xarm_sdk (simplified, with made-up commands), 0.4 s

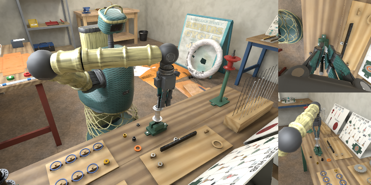R 667 -136 163, 1 1 -100, 94 -35 1, 13. Base. Camera 1081 -671 622, -63 57 -52, 67 74 0
arm.set_servo_cartesian([666.6, -136.3, 162.9, 179.6, -0.7, 69.5])
arm.set_gripper_position(98)
base.move(0.0, 0.0, 0.0)

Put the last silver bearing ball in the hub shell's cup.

arm.set_servo_cartesian([693.0, -113.1, 162.9, 179.6, -0.8, 65.2])
base.move(0.0, 0.1, 0.0)
